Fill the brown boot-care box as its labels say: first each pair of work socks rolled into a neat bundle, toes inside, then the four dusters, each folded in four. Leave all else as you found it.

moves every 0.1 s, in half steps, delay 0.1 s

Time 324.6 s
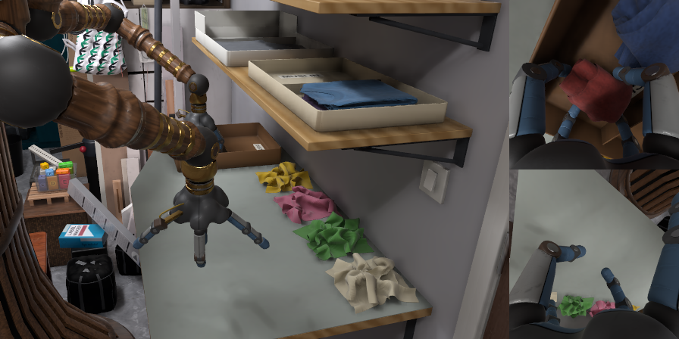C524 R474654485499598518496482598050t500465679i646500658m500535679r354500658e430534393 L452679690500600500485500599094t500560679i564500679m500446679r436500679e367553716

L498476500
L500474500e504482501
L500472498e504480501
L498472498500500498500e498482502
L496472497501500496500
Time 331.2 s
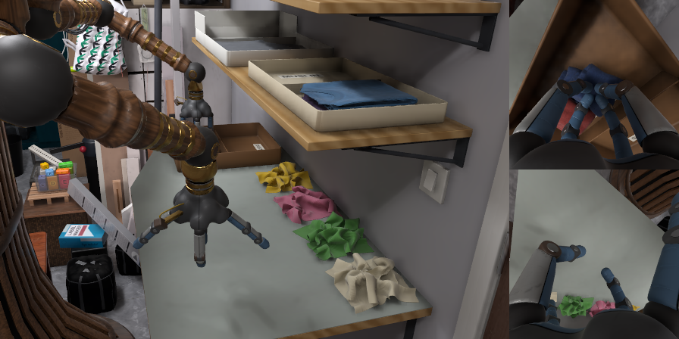C524 R474654485499598518496482598050t500465679i646500658m500535679r354500658e430534393 L447673715501600500484500599010t500515679i517500679m500485679r483500679e357548718

L502498484
L501500490
hold
hold
hold
hold
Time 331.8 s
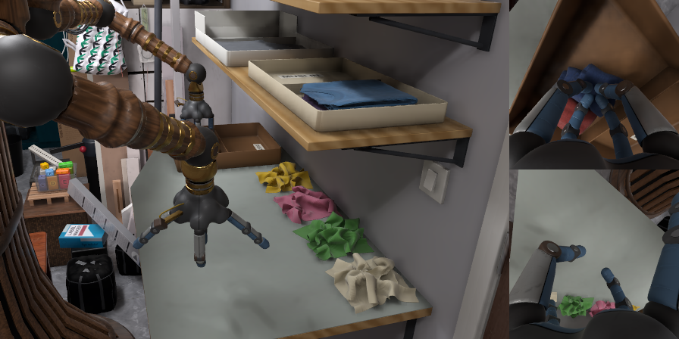C524 R474654485499598518496482598050t500465679i646500658m500535679r354500658e430534393 L448674713501600500484500599010t500515679i517500679m500485679r483500679e358549718

hold
L499488496
L499478494
L497474491e504482501
L498472488500500498500e502480500
L496470485501500492500e486484502
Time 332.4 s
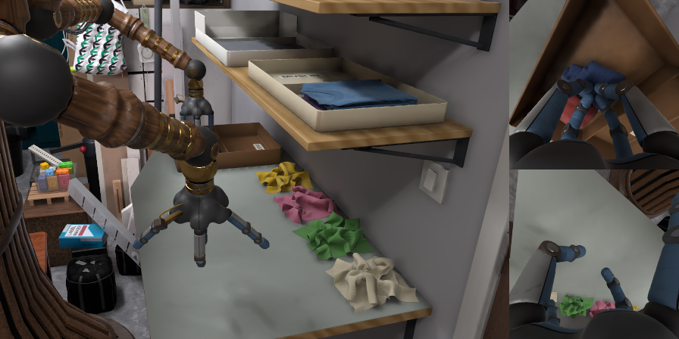C524 R474654485499598518496482598050t500465679i646500658m500535679r354500658e430534393 L448669711501600500484500599010t500515679i517500679m500485679r483500679e358546718

L494472485502500488500e473482504
L491474482502500488500e469486503
L491472480502500488500
L491478482501500490500
L492484485501500492500
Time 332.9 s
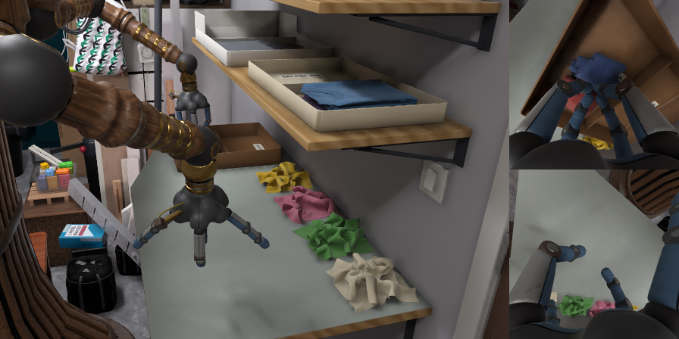C524 R474654485499598518496482598050t500465679i646500658m500535679r354500658e430534393 L447662707511599502484499599010t500515679i517500679m500485679r483500679e350541719

L495490491
hold
hold
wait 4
Lt500506503i509500503m500494503r491500504
Lt500531509i538500509m500469509r462500509
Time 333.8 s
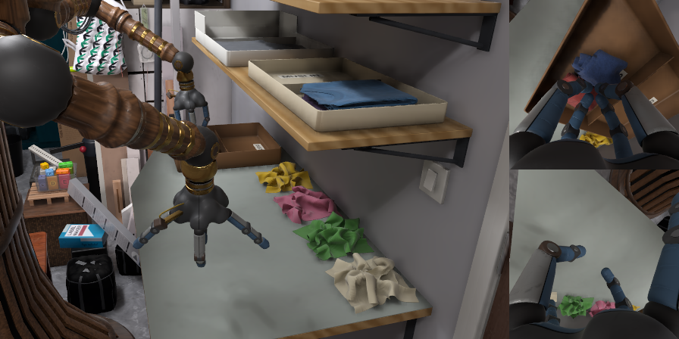C524 R474654485499598518496482598050t500465679i646500658m500535679r354500658e430534393 L446661706513599503484499599010t500515679i517500679m500485679r483500679e347540719

Lt500562508i586500503m500436508r418500504
Lt500578500i603500487m500418499r393500484
Lt500560493i589500474r413500476
Lt500538491i558500472m500459490
Li528500481r480500487
